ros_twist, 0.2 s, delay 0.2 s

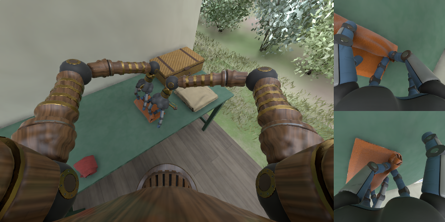R 553 103 857, -20 48 -86, -34 79 52, 6, tips 0 -9 178, 115 0 177, 0 17 181, -115 0 177. L 698 223 857, -21 47 -86, -34 79 52, 3, tips 0 10 179, 115 0 177, 0 -13 179, -115 0 177. Base. Head 0 56. Camera 110 0 1552, 55 0 -83, 1 -100 0

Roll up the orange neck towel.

right_twist: {linear: {x: 0.004, y: -0.007, z: -0.010}, angular: {x: 0.06, y: 0.02, z: 0.00}}
right_gripper: {position: 0.000}
right_thumb: {thumb_x: 0.000, thumb_y: 0.000, thumb_z: 0.000}
right_index: {index_x: 0.000, index_y: 0.000, index_z: 0.000}
right_middle: {middle_x: 0.000, middle_y: 0.000, middle_z: 0.000}
right_ring: {ring_x: 0.000, ring_y: 0.000, ring_z: 0.000}
left_twist: {linear: {x: 0.008, y: -0.006, z: -0.005}, angular: {x: 0.00, y: 0.00, z: 0.00}}
left_gripper: {position: 0.000}
left_thumb: {thumb_x: 0.000, thumb_y: 0.000, thumb_z: 0.000}
left_index: {index_x: 0.000, index_y: 0.000, index_z: 0.000}
left_middle: {middle_x: 0.000, middle_y: 0.000, middle_z: 0.000}
left_ring: {ring_x: 0.000, ring_y: 0.000, ring_z: 0.000}
cmd_vel: {linear: {x: 0.000, y: 0.000}, angular: {z: 0.00}}
head: {pan: 0.00, tilt: 0.00}
